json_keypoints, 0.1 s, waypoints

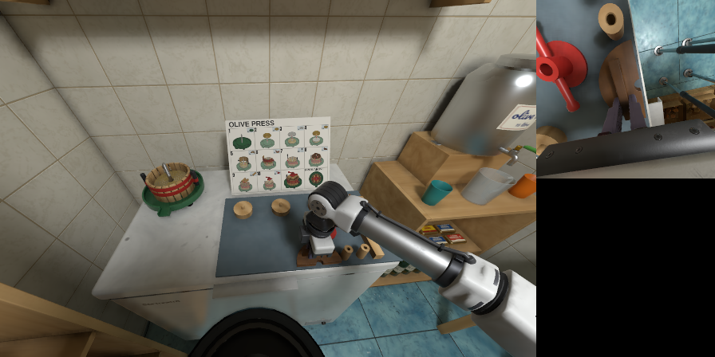R 491 -173 39, -1 1 -100, -100 6 1, 13. Base. Head -8 41. Camera 254 -12 548, 75 -11 -65, -14 -99 0
{"arm": {"points": [492.6, -174.0, 159.3, 508.0, -174.2, 39.1, 474.9, -172.2, 39.4]}, "base": [0.0, 0.0, 0.000], "head": [-0.140, 0.714]}

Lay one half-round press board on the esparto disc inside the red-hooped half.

{"arm": {"points": [494.0, -164.0, 179.3, 502.9, -163.9, 59.2, 482.9, -162.7, 59.4]}, "base": [0.1, -0.1, 0.000]}
